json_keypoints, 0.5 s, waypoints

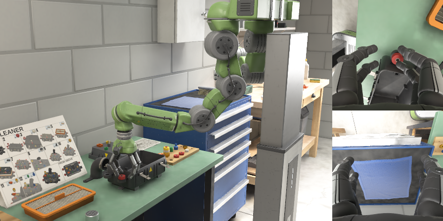R 422 -560 1157, 0 0 -100, 0 100 0, 126, tips 18 -74 147, 18 74 147, -18 74 147, -18 -74 147. L 367 439 885, 0 -1 -100, 96 26 0, 38, tips 18 27 147, 18 -28 147, -18 -27 147, -18 27 146. Base. Camera -571 1535 1480, 55 -81 -23, -83 -56 1
{"right": {"points": [422.1, -560.1, 1277.2, 421.8, -633.0, 1157.1, 421.8, -486.9, 1157.2], "thumb": [18.4, -73.9, 146.7], "index": [18.4, 73.7, 146.7], "middle": [-18.4, 73.7, 146.7], "ring": [-18.4, -73.7, 146.7]}, "left": {"points": [366.8, 439.6, 1005.1, 395.3, 446.3, 885.1, 338.8, 430.9, 885.1], "thumb": [18.4, 27.0, 146.7], "index": [18.4, -27.5, 146.7], "middle": [-18.4, -26.7, 146.5], "ring": [-18.4, 26.6, 146.4]}, "base": [0.0, 0.0, 0.000]}

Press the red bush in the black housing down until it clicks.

{"right": {"points": [422.0, -561.4, 1276.7, 421.7, -634.1, 1156.5, 421.7, -488.0, 1156.9], "middle": [-18.4, 73.6, 146.7]}, "left": {"points": [372.2, 439.9, 971.6, 400.2, 446.9, 851.6, 344.5, 431.7, 851.6], "thumb": [18.4, 26.9, 146.8], "index": [18.4, -26.6, 146.7], "middle": [-18.4, -26.8, 146.4], "ring": [-18.4, 26.6, 147.2]}}
